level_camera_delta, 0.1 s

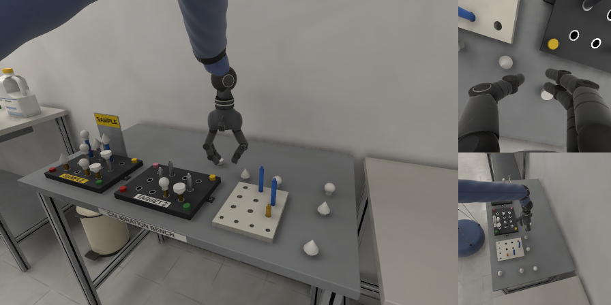R -20 394 743, -1 100 0, -99 -1 17, 38, tips 0 -31 177, 15 30 178, -15 30 178. Base. Camera 462, -1 45 89, 100 2 0

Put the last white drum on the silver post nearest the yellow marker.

R498488506500500500501t500500500i500500500m500500500 B500500500
